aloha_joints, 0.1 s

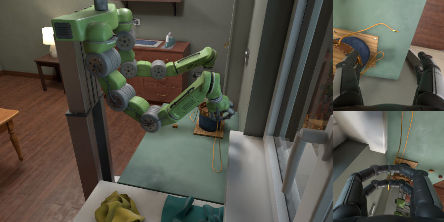R joints 15 24 25 89 112 -164 -94, 603 -195 1067, 34 46 -82, -94 11 -32, 0, tips 19 -4 130, 18 5 131, -18 6 130, -18 -9 130. L joints 8 3 70 40 60 -147 -38, 555 263 956, 0 0 -100, 0 100 0, 126, tips 19 74 146, 18 -74 147, -18 -74 147, -18 74 146. Torso joints 719. Base. Camera 441 -1184 1638, -8 87 -49, 100 9 0
[0.139, 0.053, 1.228, 0.690, 1.042, -2.572, -0.670, 1.00, 0.019, 0.074, 0.146, 0.018, -0.074, 0.147, -0.018, -0.074, 0.147, -0.018, 0.074, 0.146, 0.254, 0.422, 0.445, 1.549, 1.953, -2.871, -1.649, 0.00, 0.019, -0.004, 0.130, 0.018, 0.005, 0.131, -0.018, 0.006, 0.130, -0.018, -0.009, 0.130, 0.719, 0.000, 0.000, 0.000]

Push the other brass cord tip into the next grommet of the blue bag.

[0.133, 0.046, 1.228, 0.694, 1.039, -2.567, -0.668, 1.00, 0.019, 0.074, 0.146, 0.018, -0.074, 0.147, -0.018, -0.074, 0.147, -0.018, 0.074, 0.146, 0.145, 0.481, 0.218, 1.644, 1.620, -2.773, -1.847, 0.00, 0.019, 0.014, 0.116, 0.018, -0.023, 0.107, -0.018, -0.020, 0.108, -0.018, 0.018, 0.108, 0.719, 0.000, 0.000, 0.000]
